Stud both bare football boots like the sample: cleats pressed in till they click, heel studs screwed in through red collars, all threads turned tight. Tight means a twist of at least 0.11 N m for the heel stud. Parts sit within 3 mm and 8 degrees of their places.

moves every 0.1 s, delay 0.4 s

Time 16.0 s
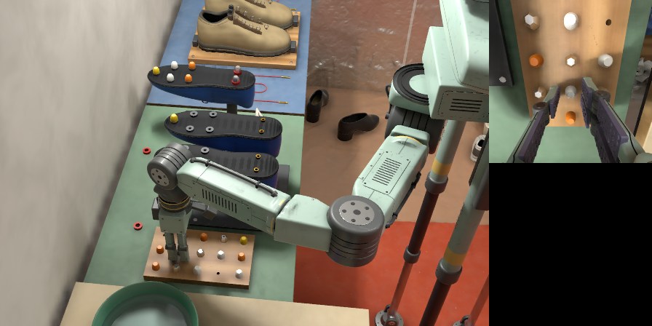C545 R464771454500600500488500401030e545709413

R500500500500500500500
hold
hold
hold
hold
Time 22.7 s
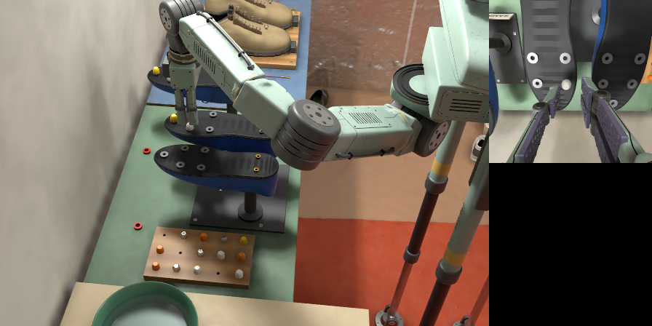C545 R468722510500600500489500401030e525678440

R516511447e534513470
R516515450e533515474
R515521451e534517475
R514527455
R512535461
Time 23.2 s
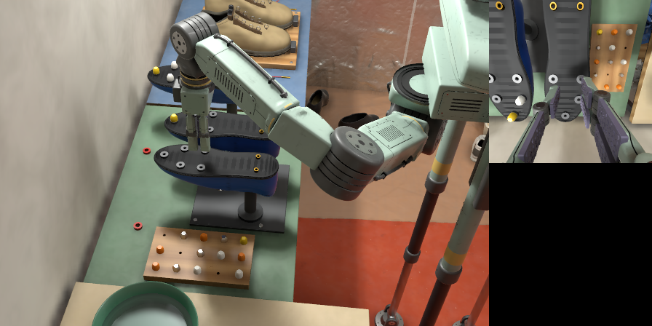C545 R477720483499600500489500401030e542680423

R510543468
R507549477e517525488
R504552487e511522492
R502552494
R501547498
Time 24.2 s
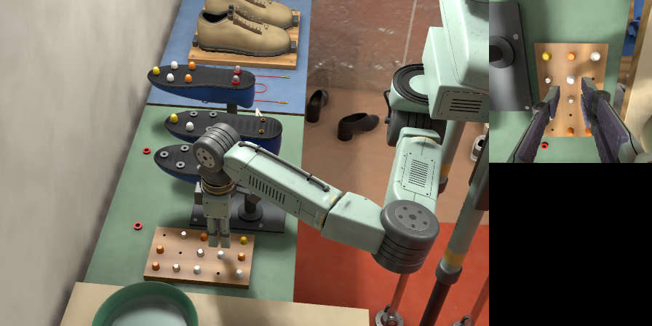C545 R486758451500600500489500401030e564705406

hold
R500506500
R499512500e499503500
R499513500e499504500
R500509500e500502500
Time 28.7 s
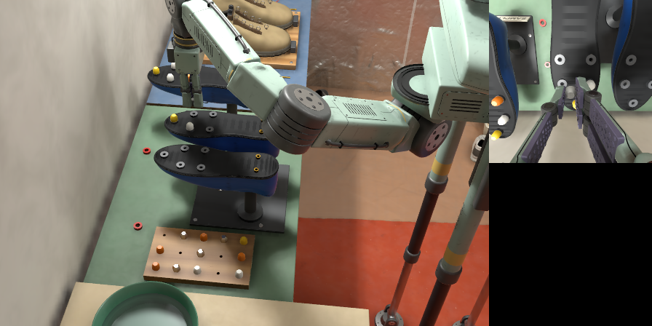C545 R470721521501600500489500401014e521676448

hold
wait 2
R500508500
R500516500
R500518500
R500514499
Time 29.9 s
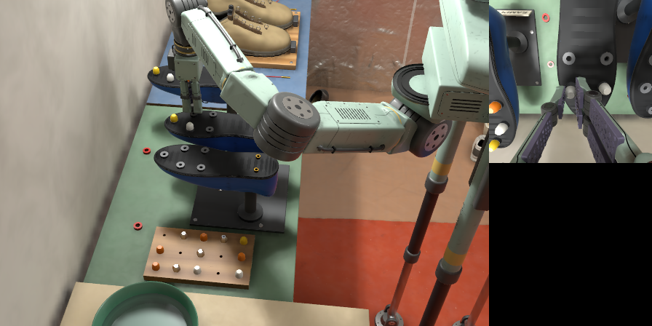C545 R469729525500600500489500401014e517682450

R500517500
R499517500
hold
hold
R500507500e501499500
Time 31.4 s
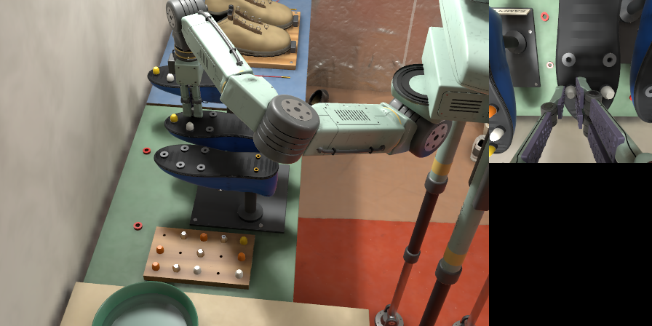C545 R469731525500600500489500401017e517682449

R500497500500500500503
R500492500
R500486497
R501481491
R503481480
R504486466e518495477
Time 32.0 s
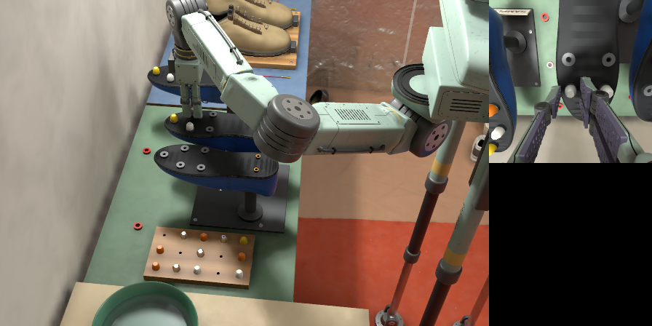C545 R469730525500600500489500401027e517682449

R505492453e524498469
R506497449e525503467
R506500448e526506467
R506501447e527506469
R507501446e528507471
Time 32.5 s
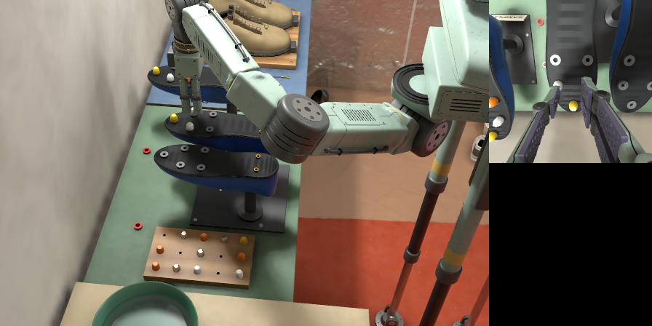C545 R470722517500600500489500401030e522679445

R506502446e528509473
R506506448e527510476
R506512448e527513477
R505519456e523515480
R504526469e517516484
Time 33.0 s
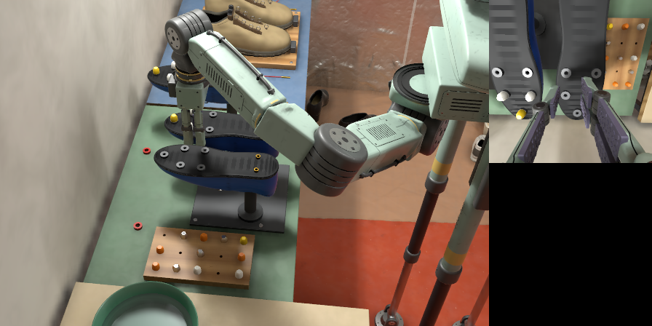C545 R473721489500600501489501401030e536682427

R502536482e510519488
R501544493e504523491
R500549498e501524493
R500551500e501524494
R500550501e499523496
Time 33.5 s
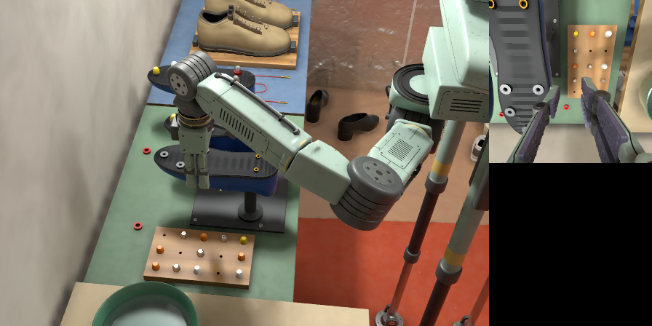C545 R476727467500600501489501401030e549689416

R500545501e500523496
R500535500e499517498
R500523500
R500512500
hold
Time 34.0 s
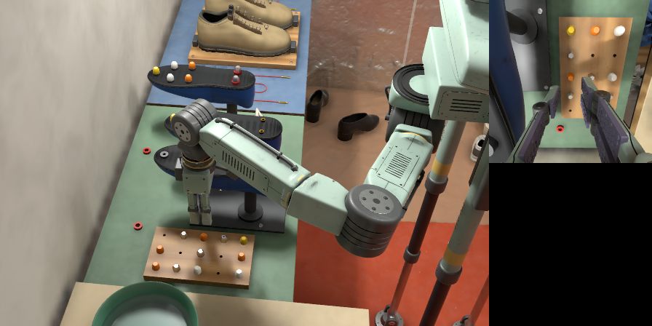C545 R476754464500600500489500401030e550702412

hold
hold
hold
R500506499
R500512499
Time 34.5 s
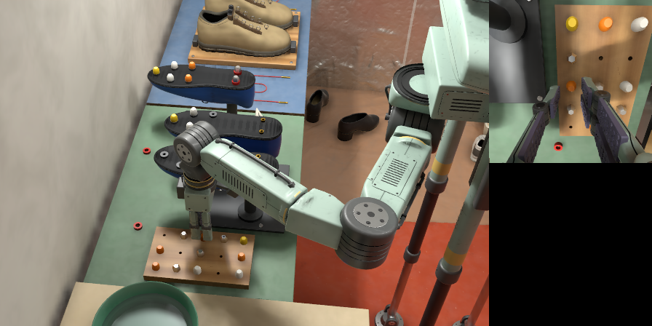C545 R476766464500600500489500401030e550707411

R500513500
R500510500
R500506500
R500503500
R500501500
R500501500500500500470
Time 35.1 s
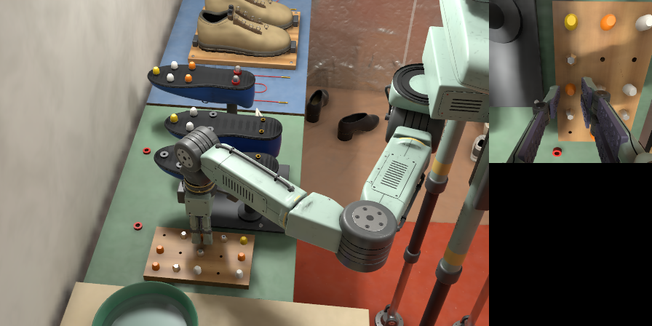C545 R476769464500600500489500401030e550709411

hold
hold
hold
hold
hold
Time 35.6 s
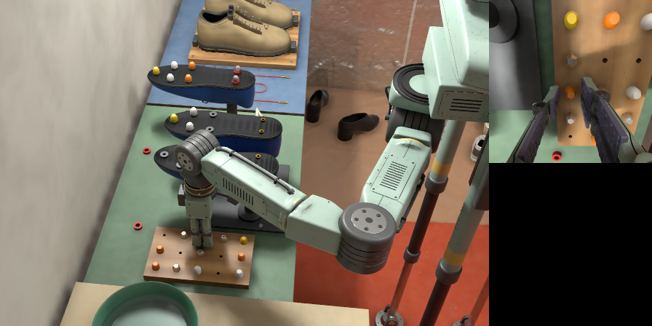C545 R476771464500600500489500401030e550710411

hold
hold
R500499500
R500494500
R500486500
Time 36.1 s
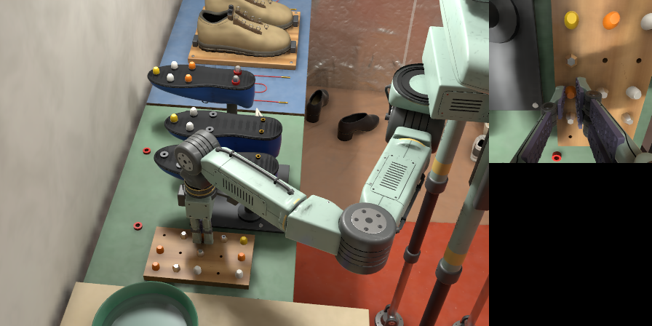C545 R476771464500600500489500401014e550711411

R500473500e501484501
R500461500e501478502
R500451500e500473504
R500447500e499474505
R500444500e499473506
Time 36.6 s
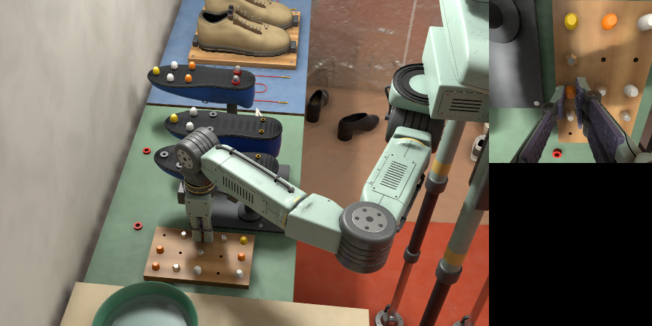C545 R476769464500600500489500401014e550709411

R500445501e499474507
R500450505e497475509
R500459511e494479510
R501468525e489480513
R502476540e483482517
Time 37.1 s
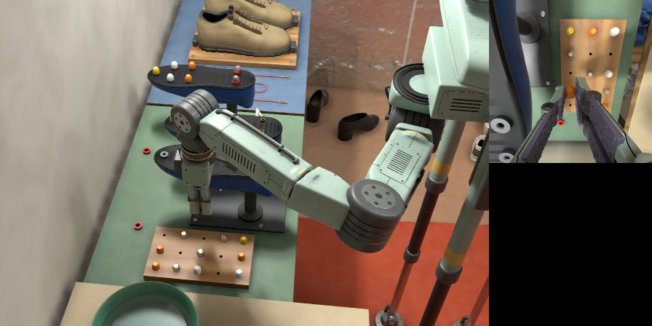C545 R476743464500600500489500401014e550696413

R503486550e478485520
R503492556e475487522
R503497556e475489523
R503499556e475491525
R503501552e477492525
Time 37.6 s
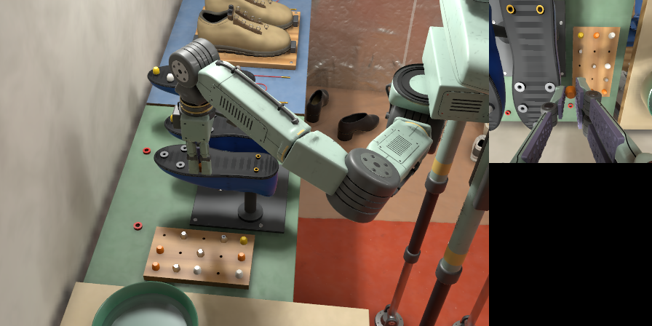C545 R477723473500600500489500401014e545685419

R502502544
R502504530
R501506516
R500505506
R500502502
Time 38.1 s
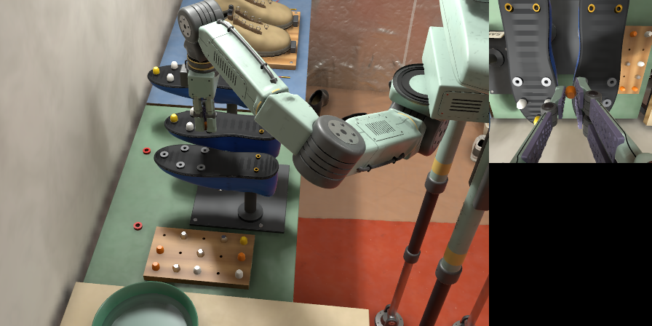C545 R479721502500600500489500401014e532678432

hold
hold
R500509500
R500517501
R500518501
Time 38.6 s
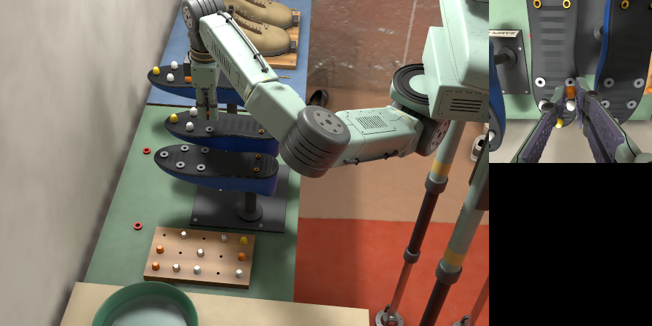C545 R479722511500600500489500401014e528678437

R500513500
R501510500e501501498
R500508500
R500508500
R500509500
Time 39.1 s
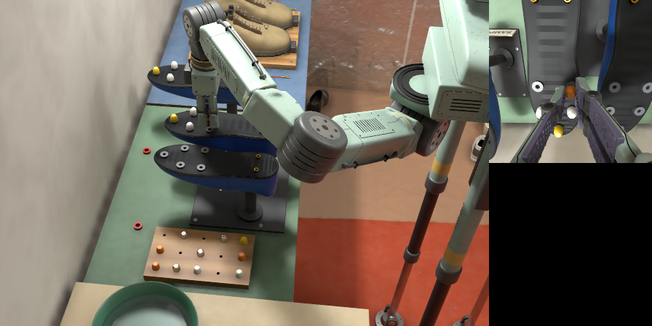C545 R479728512500600500489500401014e527681436

R500513500
R500516500
R500516500
hold
hold
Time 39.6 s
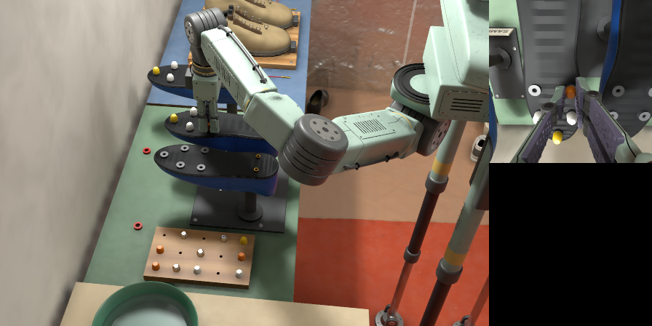C545 R479731511499600500489500401014e527682436

R500507500
R500499501
R501498501
R501497501
hold
hold
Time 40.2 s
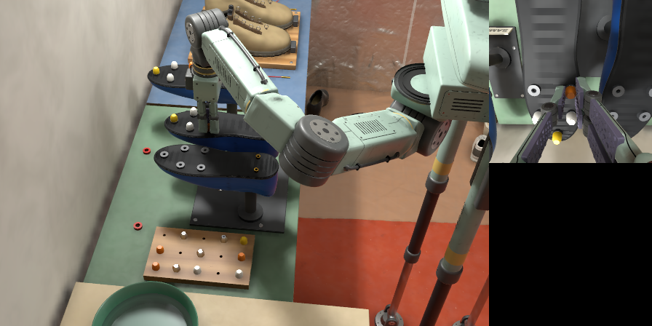C545 R479731511499600500489500401014e527682435

R501497501500500500513
hold
R500498500
hold
hold
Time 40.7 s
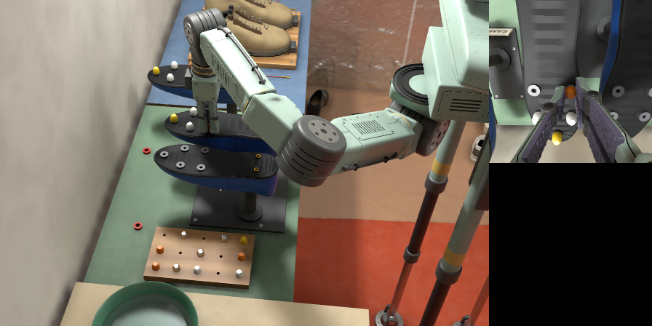C545 R479731511500600500489500401014e527682435

hold
R500497500500500500503
R500492500
R499483498e504491502
R497474494e506487502
R493473483e508490498
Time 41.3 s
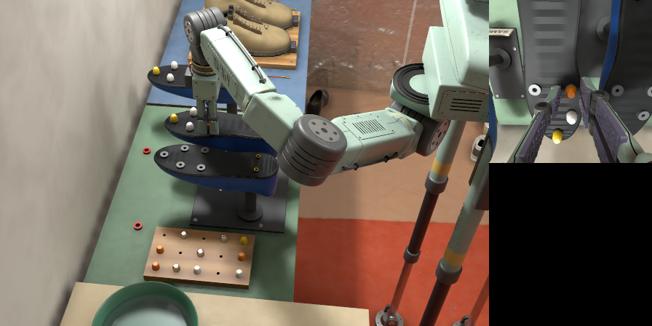C545 R479731511500600500489500401027e527682436

R486479469e510496492
R480489458e510504487
R478497453e510507486
R477503450e509510486
R477507450e508511487
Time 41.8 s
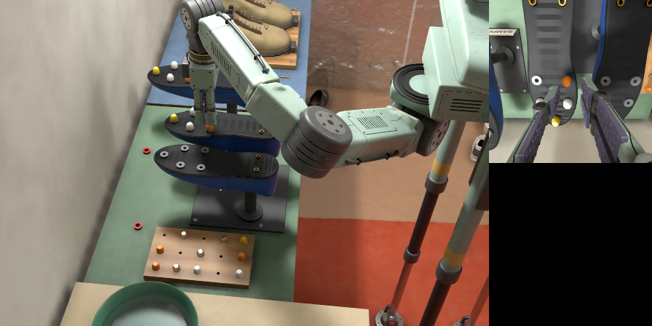C545 R478721508500600500489500401030e529678436

R477511451e505512489
R477516452e504513490
R479522455e503514491
R481528458e503516491
R483536464e501520491
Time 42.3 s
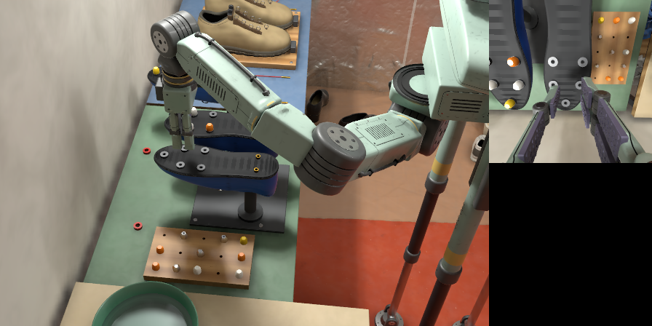C545 R466719484500600501489501401030e534682429

R486543472e501523491
R490550479e501525491
R495554488e502528491
R498551495e501525493
R499547499e501522495
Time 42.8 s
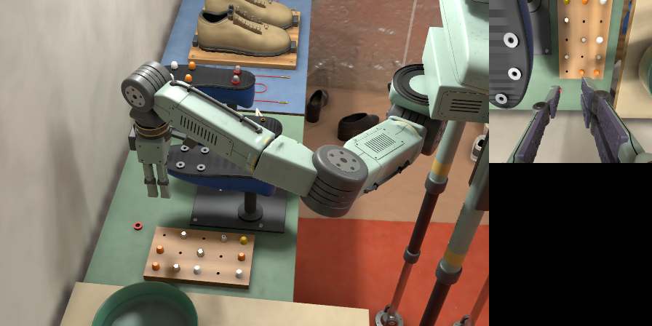C545 R455732461500600501489501401030e535690424

R500537500
R500525501
R500513500
hold
hold
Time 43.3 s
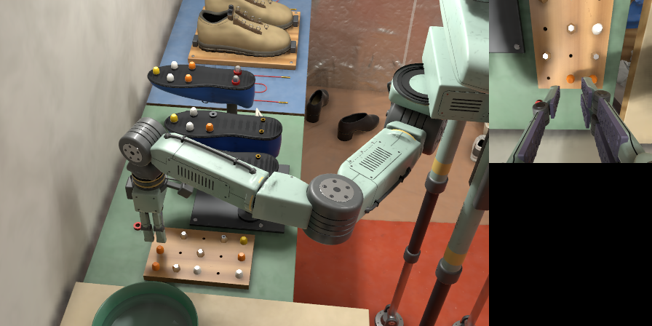C545 R452758455500600500489500401030e536703420

R500500500
hold
R500504500
R500510500
R500513500
R500511500
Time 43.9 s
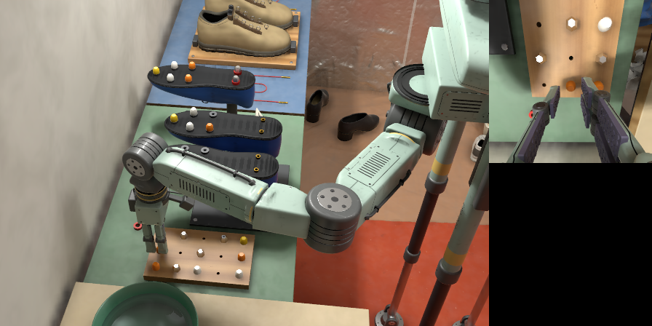C545 R452765455500600500489500401030e536707420

R500507500
R500504500
R500502500
hold
R500500500500500500470
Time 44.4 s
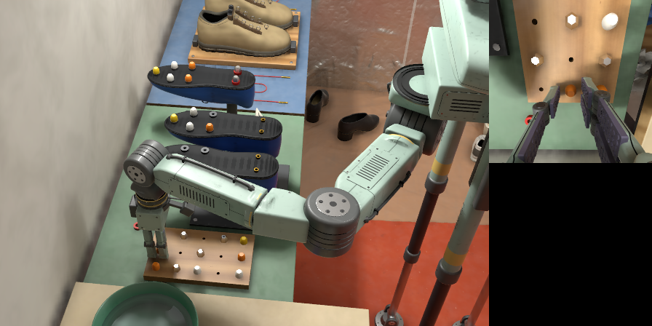C545 R452770455500600500489500401030e536710419

hold
hold
hold
hold
hold
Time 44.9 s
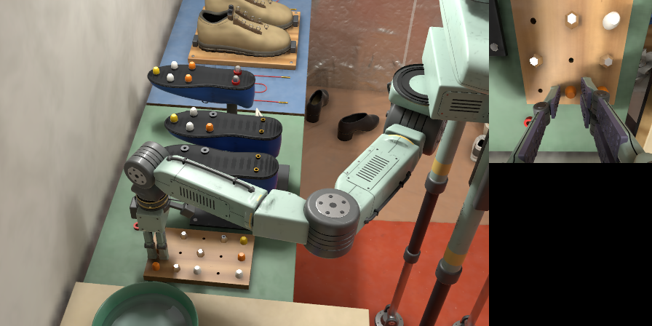C545 R452771455500600500489500401029e536711419

hold
hold
R500499500
R500495500
R500487500e501492500
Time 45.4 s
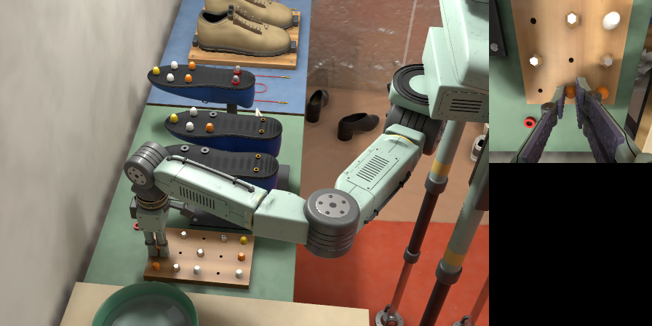C545 R452771455500600500489500401014e536711419

R500475500e501484501
R501463501e499479503
R502454504e500477504
R503448508e499474506
R505448513e499474507
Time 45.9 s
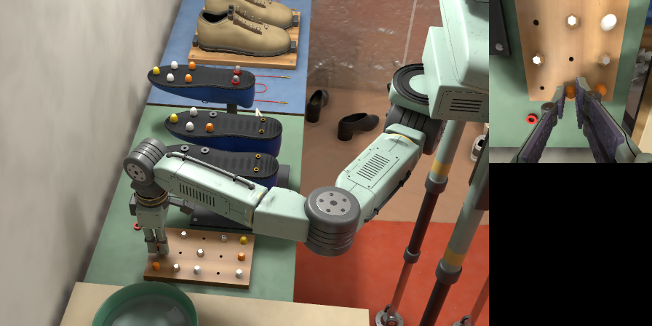C545 R452767455500600500489500401014e536709419

R507449519e498473509
R510453526e497475510
R512458531e496478511
R514462537e496479512
R516468540e496481512
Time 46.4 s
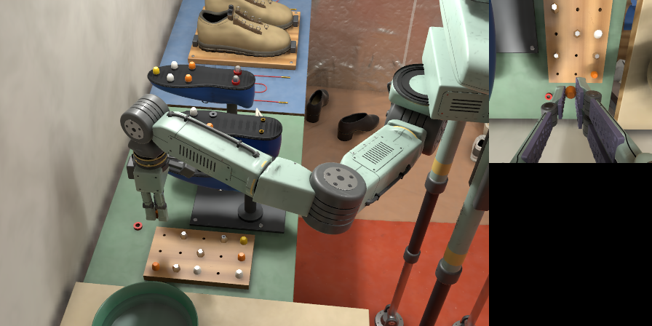C545 R454745458499600500489500401014e536697422

R518474545e494483513
R518479547e492486514
R519484549e491487516
R519488549e491487517
R520492550e489489518
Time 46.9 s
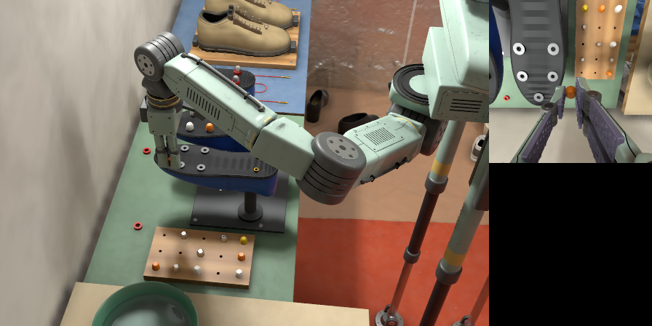C545 R462722477499600500489500401014e534685427

R520494551e488490519
R520498551e487491521
R519502548e487493521
R515511540e488498517
R511518529e487510510
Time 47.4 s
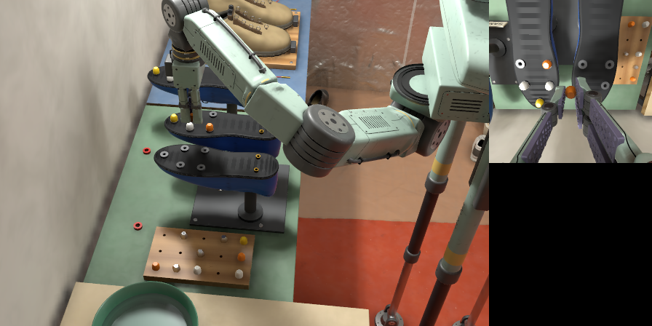C545 R472715504500600499489499401014e529677436

R506519516e487518503
R502515506e491518499
R500508501e495511498
Re499504499
hold
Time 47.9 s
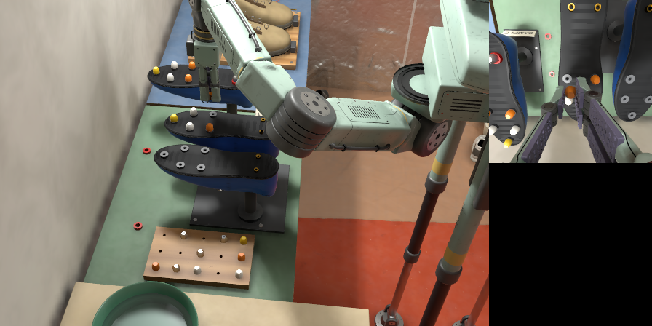C545 R481719524500600500489500401014e523676446

hold
R500509500
R500517500
R500518500
R500514500
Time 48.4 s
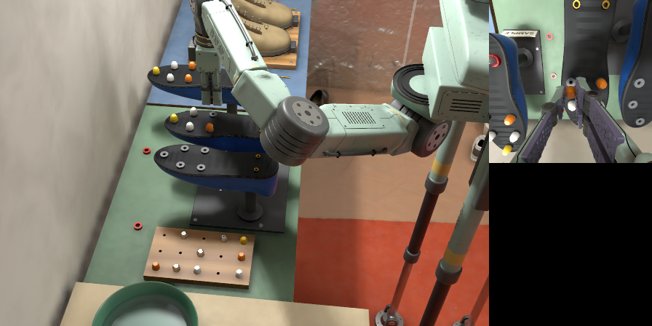C545 R481722525500600500489500401014e520680446

R500510500
R500508500
R500508500
R500509500
R500513500
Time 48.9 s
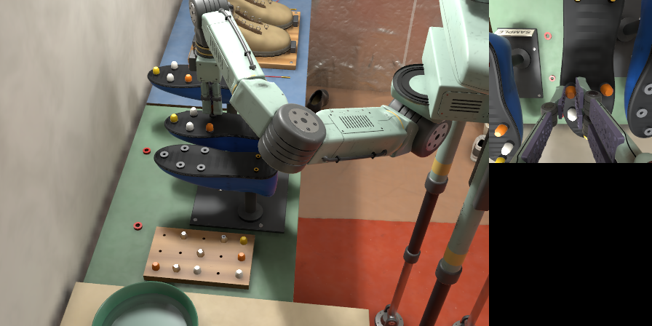C545 R481730525500600500489500401014e519684445

R500517500
hold
R500516500e500503498
hold
R500516500
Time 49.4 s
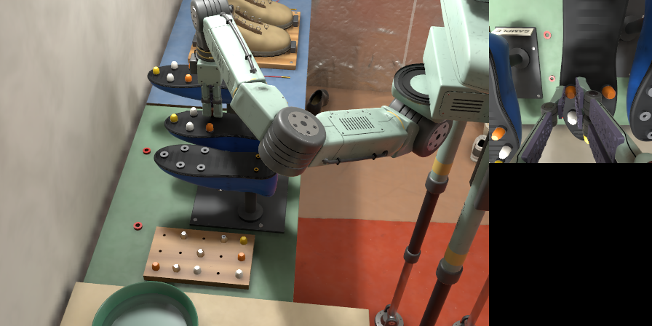C545 R481731525499600500489500401014e519685444

R500515500
R500507500
R500499500
R500498500
hold
hold
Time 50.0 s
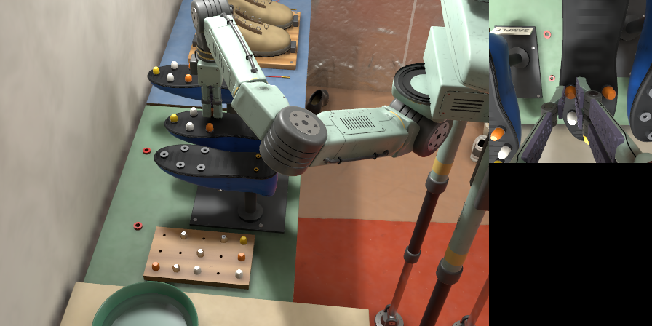C545 R481731525499600500489500401014e519685444

R501497500500501500513
hold
R501498500500500500500
R500500500
hold
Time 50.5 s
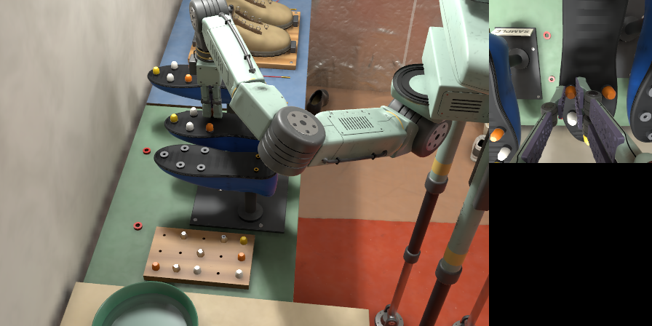C545 R481731525500600500489500401014e519685444

hold
R500497500500500500503
R500492500
R500482498
R502472494e507486500
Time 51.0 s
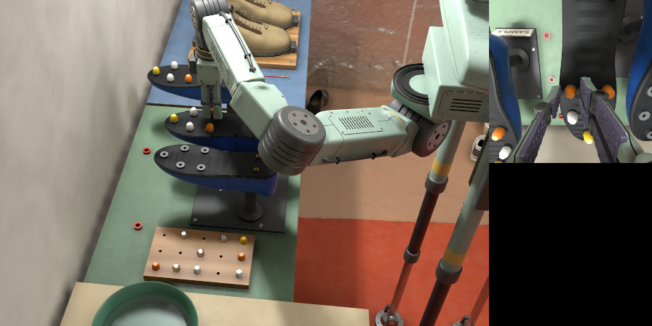C545 R481731525500600500489500401027e519684444

R505468483
R509471468
R512480456
R514489450e530504465
R515496447e534506464
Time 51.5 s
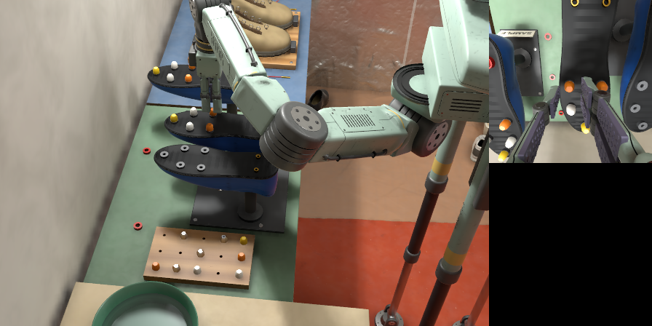C545 R481724524500600500489500401030e520681444

R515501447e535510465
R515504447e536512467
R515507448e544502471
R515512448e546504473
R515518450e545505477
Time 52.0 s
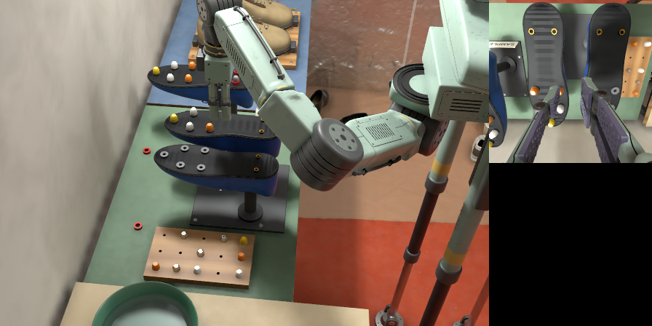C545 R487714501499600500489500401030e534681429

R513526454e544507480
R511534462e536514483
R508543471e525523485
R504550484e513526489
R501554494e505527492
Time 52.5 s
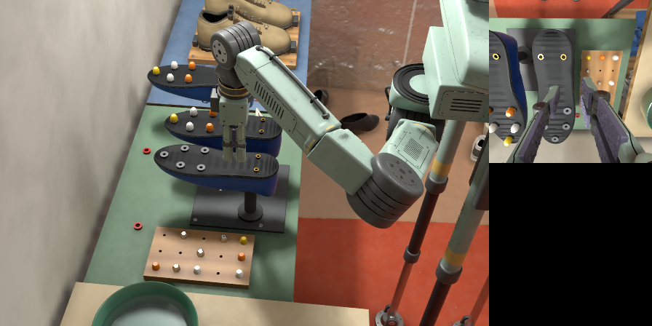C545 R495719474499600500489500401030e557685413

R500555499e501527494
R500552500e500527495
R501547500e501524496
R501536500e502517497
R500525500
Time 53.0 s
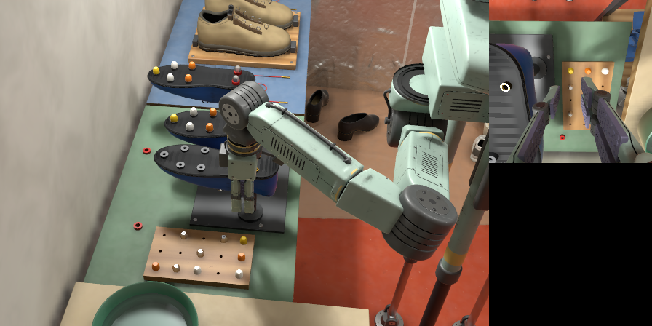C545 R498742461500600500489500401030e569696406

R500513500
R500505500
hold
hold
R500506500
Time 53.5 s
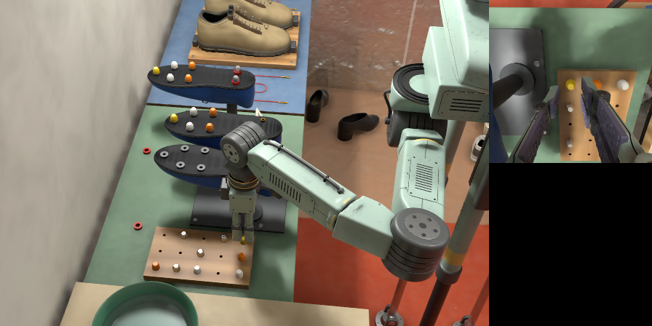C545 R498764461500600500489500401030e569707404

R500512500
R500513500
R500509500
R500505500
R500503500
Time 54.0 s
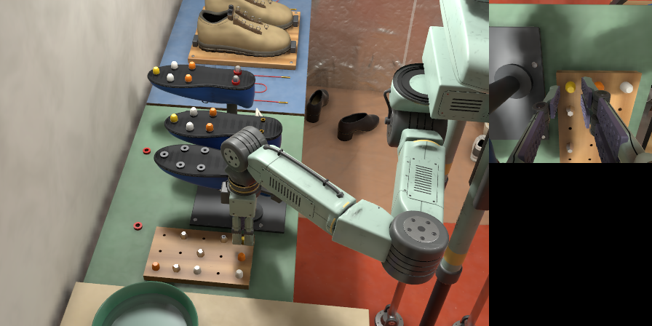C545 R498767461500600500489500401030e569708404

hold
R500501500
R500500500500500500470
hold
hold
